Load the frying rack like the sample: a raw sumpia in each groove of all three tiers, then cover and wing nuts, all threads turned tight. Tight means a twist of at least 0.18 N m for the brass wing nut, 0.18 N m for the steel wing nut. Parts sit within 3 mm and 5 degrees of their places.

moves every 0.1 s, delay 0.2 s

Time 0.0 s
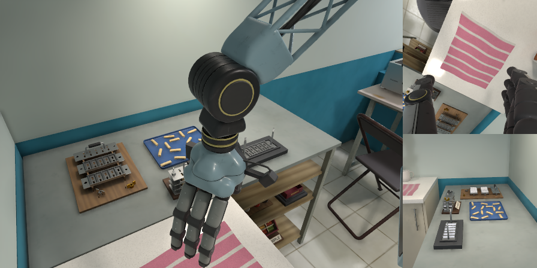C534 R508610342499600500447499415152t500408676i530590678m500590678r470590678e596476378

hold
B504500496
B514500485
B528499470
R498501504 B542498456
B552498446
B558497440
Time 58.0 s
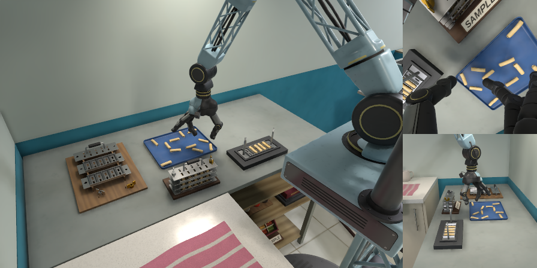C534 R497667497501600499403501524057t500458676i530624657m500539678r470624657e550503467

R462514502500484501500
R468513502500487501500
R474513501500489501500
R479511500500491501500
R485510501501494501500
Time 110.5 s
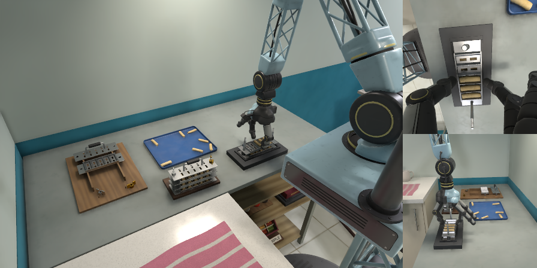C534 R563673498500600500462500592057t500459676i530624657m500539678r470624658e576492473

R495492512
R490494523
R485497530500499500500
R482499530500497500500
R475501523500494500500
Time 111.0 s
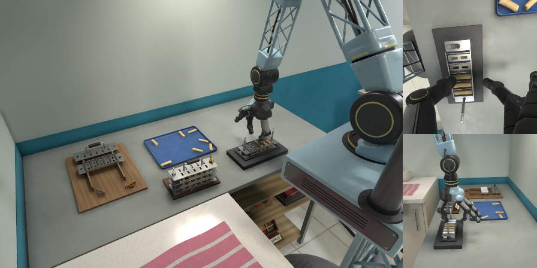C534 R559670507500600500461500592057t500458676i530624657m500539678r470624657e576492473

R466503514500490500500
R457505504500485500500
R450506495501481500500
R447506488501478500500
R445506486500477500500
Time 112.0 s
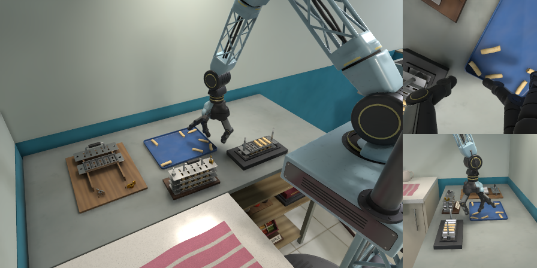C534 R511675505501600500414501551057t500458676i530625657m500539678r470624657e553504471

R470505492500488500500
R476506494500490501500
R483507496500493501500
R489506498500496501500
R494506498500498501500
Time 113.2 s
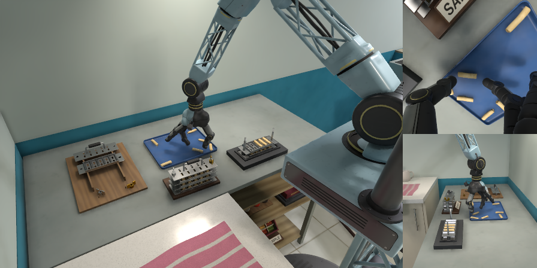C534 R494680501500600500404500530057t500458676i530625657m500539678r470624657e545512471

R500499500502501504500
R500498499502502506500
R500498499503503507500
R499498500503504508500
R499499499503503509500
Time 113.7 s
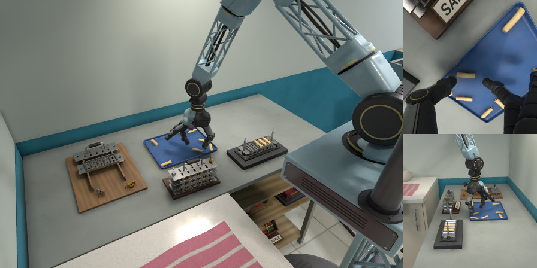C534 R494679501492600503406492532057t500458676i530625657m500539678r470624657e546509470

R499500500502502508500
R500503499502502506500
R500505499
R500505500
hold
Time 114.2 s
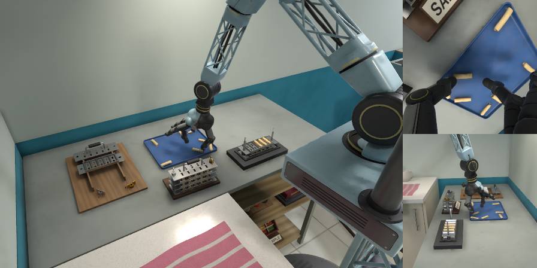C534 R493680500481598508409479536057t500458676i530625657m500539678r470624657e549508471

hold
R497500501
R493500502
R491500503
R492500503
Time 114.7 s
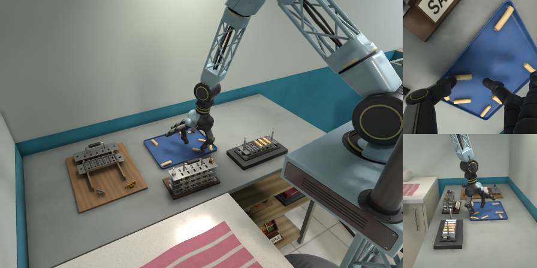C534 R492681501481598508409479536057t500458676i530625657m500539678r470624657e548509471

R494500502
R496500502
R499501500499500499500
R501501499499500497500
R503502499498500495500
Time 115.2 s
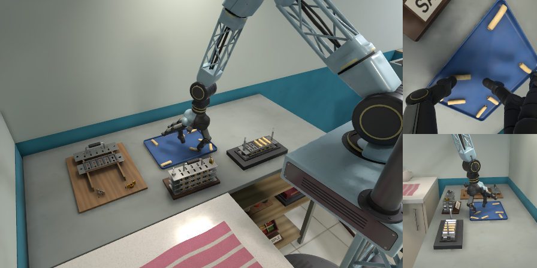C534 R489681502482598507409480536057t500458676i530625657m500539678r470624657e547510472

R503502499498500494500
R504502500497500494500
R504502499497500493500
R504502499498500493500
R503502498498500494500
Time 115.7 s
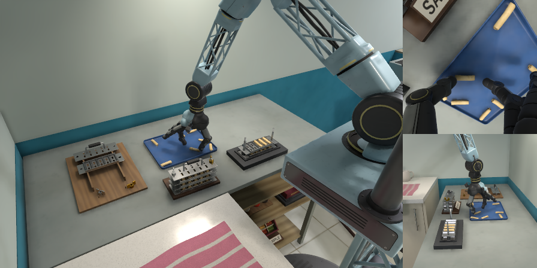C534 R491682501493600503407493536057t500458676i530625657m500539678r470624657e544512471

R502504499498500495500
R502506500499500496500
R501507500
R500505500
hold
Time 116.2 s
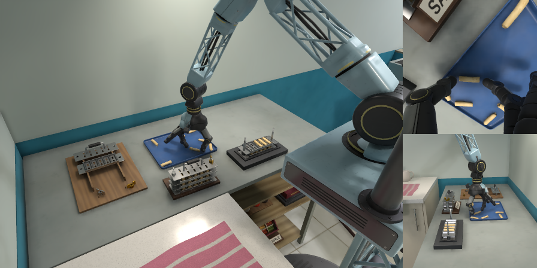C534 R492685501500600500407500536057t500458676i530625657m500539678r470624657e540516470

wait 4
Rt500504500m500496500
Rt500505500m500495500
Rt500506500m500495500
Rt500506500m500494500
Rt500502499m500498499
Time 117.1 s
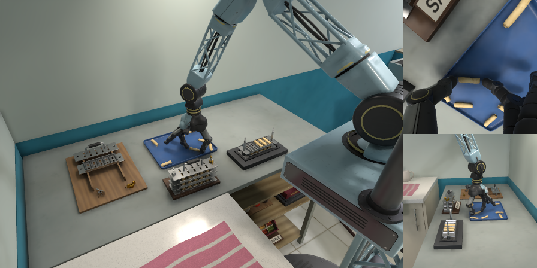C534 R492685501500600501407500536051t500461676i530625657m500536678r470624657e540516470

Ri500497502m500497499r500497502
R500497500i500496504r500496503
R500492500t500501500i500496504r500496504
R503484500500501500500m500498500
R507477501499502500500i500499501r500497502
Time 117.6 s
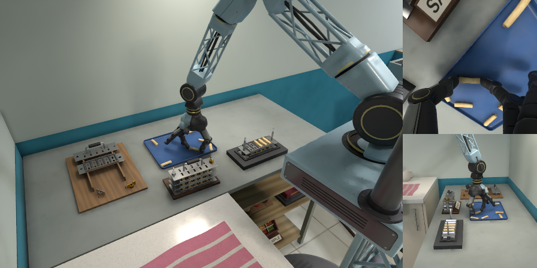C534 R492684501500600501407500536047t500463676i530622660m500534678r470621660e541515470

R515475503499505500500r500500499
R526478506500509500500t500502500r500501499
R537484508500513500500r500500501
R546490509500516500500
R553494511500518500500
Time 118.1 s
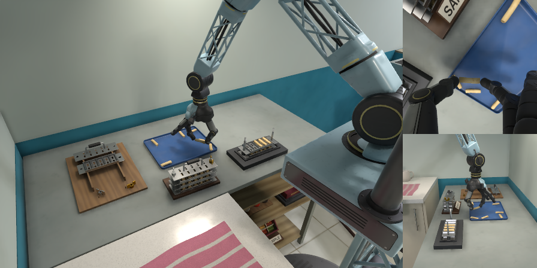C534 R505672503500600500414500551047t500464676i530621660m500534678r470620661e550504468

R556496512500518500500r500500499
R556497511499518499500r500501499
R556497511499519499500m500498500r500500499
R554497507500518499500
R550497500500515500500r500499501
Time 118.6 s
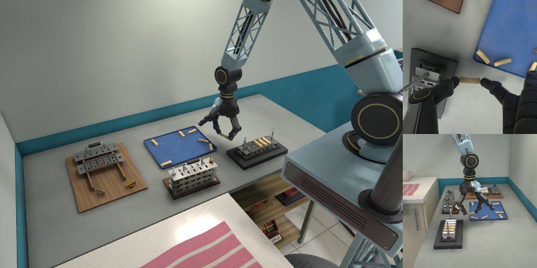C534 R532671509500600500434500575046t500464676i530621660m500534678r470619662e564497472

R542497492500511500500
R534499483500506499500m500497499
R525500477500503499500
R519501475t500502500
R514502478m500498500
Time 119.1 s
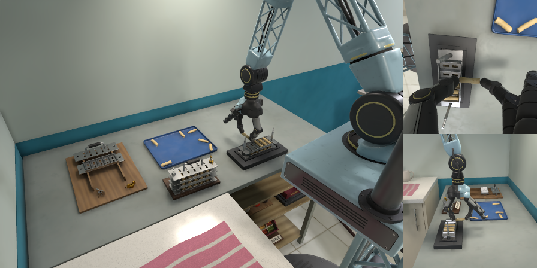C534 R553670503500600500448500585046t500464676i530621660m500533678r470618662e573492472

R510504483
R506506489
R503506495
R501504498
R500502499
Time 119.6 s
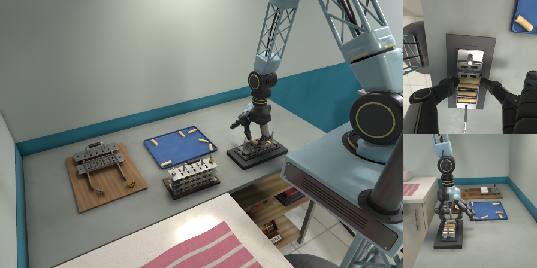C534 R558672496500600500448500586045t500465676i530621660m500533678r470618662e573491471

hold
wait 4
R500500499
hold
hold
hold
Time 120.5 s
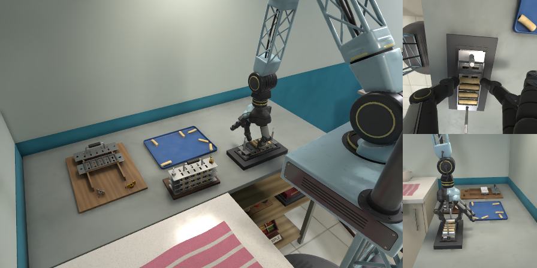C534 R558673495500600500448500585045t500465676i530621660m500533678r470618662e573492471

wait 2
Rt500501500m500499500
R500500499t500499500m500500501
Rm500501500
hold
Rt500498500m500501499
Rm500502500
Rt500495500m500505500
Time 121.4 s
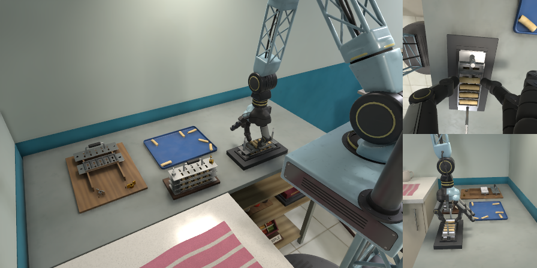C534 R558673495500600500448500585048t500463676i530621660m500535678r470618662e573492471

Rt500495500i500502498r500503497
Ri500503497r500505496
Rr500505496
Ri500505496r500504497
hold
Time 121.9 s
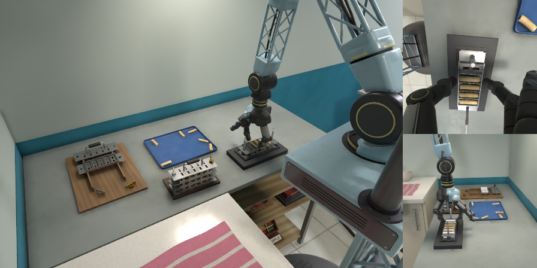C534 R558673495500600500448500585057t500459676i530620661m500539678r470623658e573492471

R499497501
R498494503i500501499
R494492510
R489493519
R481496528
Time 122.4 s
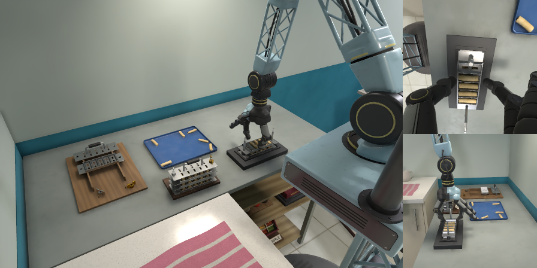C534 R557671497500600500448500585058t500458676i530625657m500539678r470625657e573491470

R473499534500501500500
R462502534
R451504531
R442505525500501500500
R439505520
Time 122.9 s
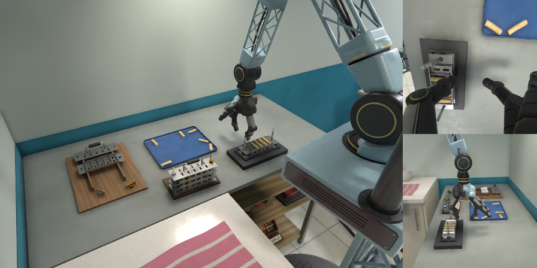C534 R540670513500600499449501586058t500458676i530625657m500539678r470625657e567497473

R438505518500501500500
R438506517500501500500
R439506516500501500500
R441505515
R447505514500501501500
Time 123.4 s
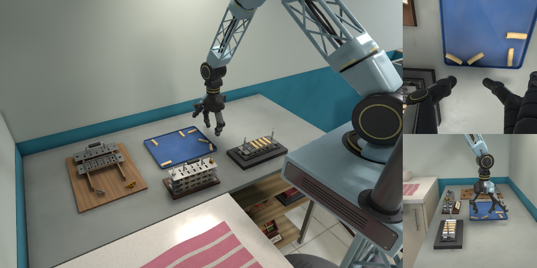C534 R507673523502600498451503587058t500458676i530625657m500539678r470624657e549510474

R454505513
R461505511
R468505508
R475505506500501500500
R482506506
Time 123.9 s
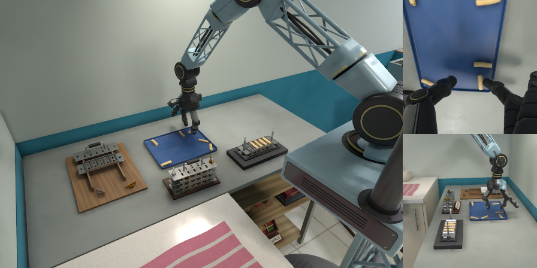C534 R483676529502600497452503588058t500458676i530625657m500539678r470625657e538523475

R488506504
R494506501
R498504500
hold
hold
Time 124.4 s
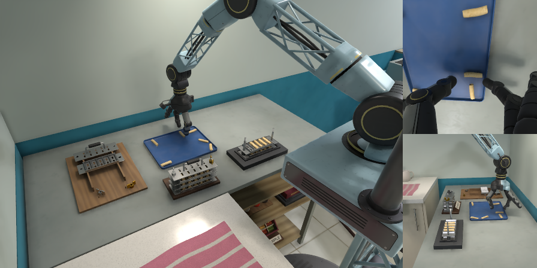C534 R477679530502600497453504588058t500458676i530625657m500539678r470625657e534529475

hold
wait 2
R501501500499499500500
R501503500498499499500
R501506500
R500508499498500499500
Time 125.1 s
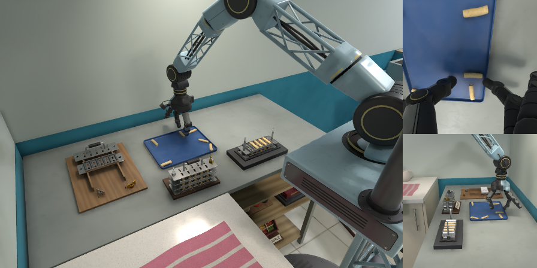C534 R477679531502600496452505588058t500458676i530625657m500539678r470625657e535530476

R500507499
R500505501
hold
R501500499
R502500497
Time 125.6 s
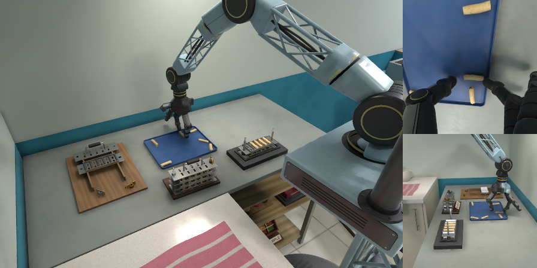C534 R477682531503600494452507587058t500458676i530625657m500539678r470625657e534533478

R504500494
R505499491
R506499489
R506500489
R505500490
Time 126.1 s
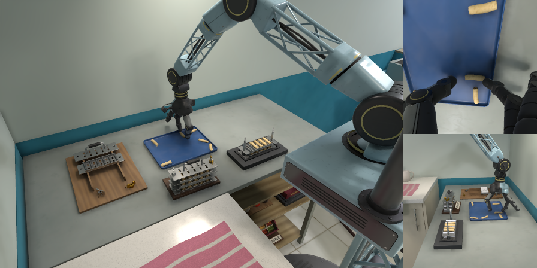C534 R479682527503600494452507587058t500458676i530625657m500539678r470625657e534530476

R504500493
hold
R500500500501500500500
R499501503502500501500
R498501504503500502500
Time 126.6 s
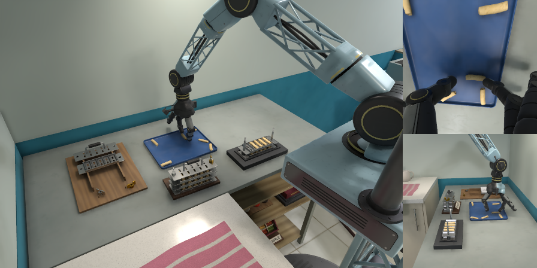C534 R480683524503600495452506587058t500458676i530625657m500540678r470625657e535528475

R498502506504500502500
R497504505503500502500
R498506503502499501500
R500506502
R500504500
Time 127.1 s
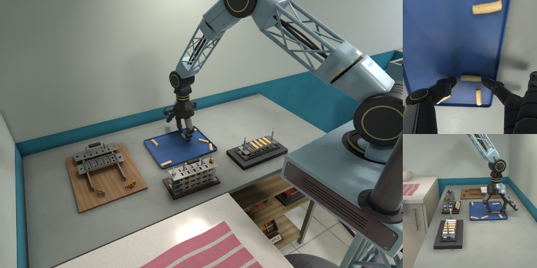C534 R479684527500600500451500587058t500458676i530625657m500540678r470625657e534528474

hold
R500500500
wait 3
Rt500504500m500496500
Rt500505500m500495500
Rt500506500m500495500
Rt500506500m500495500
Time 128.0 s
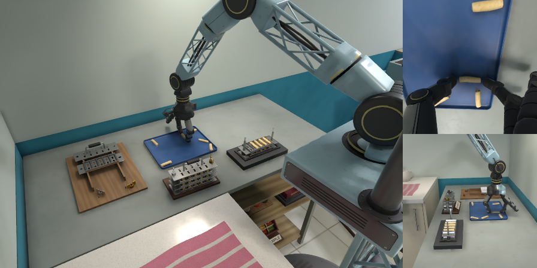C534 R479685527500600500451500587053t500460676i530625657m500537678r470625657e533529474

Rt500502500m500498500
Rt500501499i500497502m500497499r500499501
R500497500i500496503r500498502
R501492500t500502499i500496503m500496499r500497502
R503484499i500497502m500497500r500498502
R508476498i500498502m500498500
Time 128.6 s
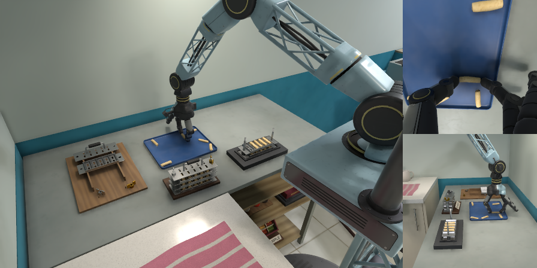C534 R479685527500600500451500587047t500463676i530621660m500534678r470623658e534528474

R518474496r500497502
R531476493i500499501r500499501
R544481489
R555486486
R561490485
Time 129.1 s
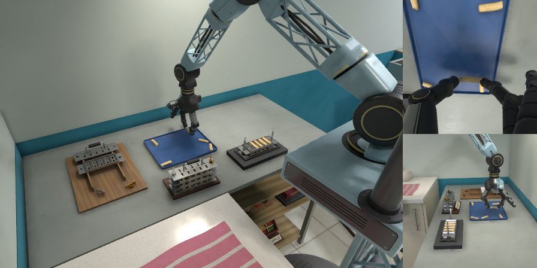C534 R489673524500600501451499587046t500464676i530619662m500534678r470618663e543513471

R563492485
R564493484
R564493483499499500500
R562493481
R560493477
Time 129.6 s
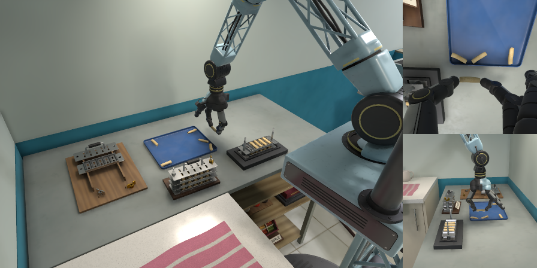C534 R522668516499600501451499587046t500464676i530618662m500534678r470621660e561498470

R552495472
R540497466
R528499466
R519500469
R511502476
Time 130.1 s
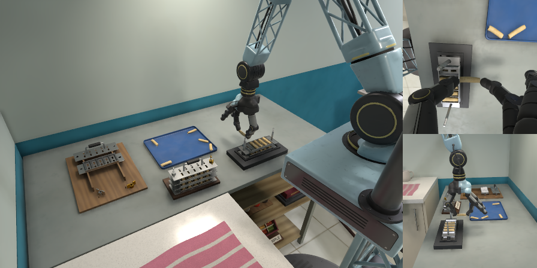C534 R549666501499600501450499587046t500464676i530618662m500534678r470621660e574488466

R503507485
R498511493
R497515497
R499514499
R500510500
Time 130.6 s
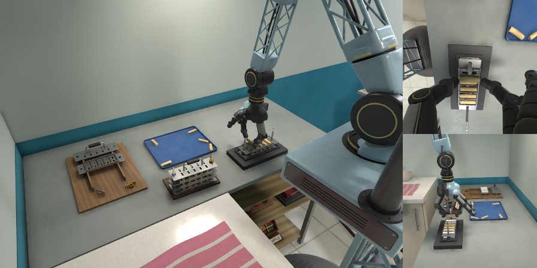C534 R553669492499600500450499587046t500464676i530618662m500534678r470621660e571490467

R500505500m500497499
hold
R500500500
Rm500498500
hold
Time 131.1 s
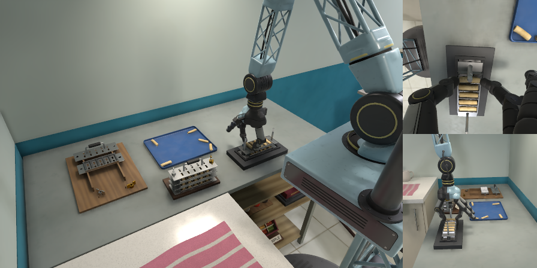C534 R552673492499600500450500587045t500464676i530618662m500533678r470621660e569492469

hold
R500500500500499499500
hold
hold
R500499500500499500500
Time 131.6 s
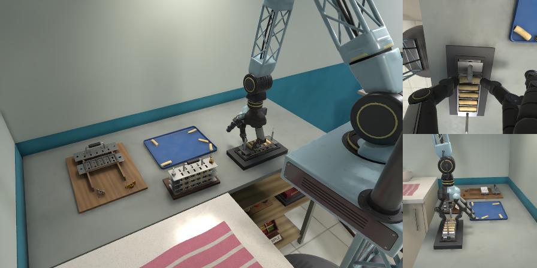C534 R552673492500600500449500586045t500464676i530618662m500533678r470621660e568492468

hold
hold
hold
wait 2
Rt500499501i500499501m500501500r500499501
Rt500488504i500492506m500513503r500494505
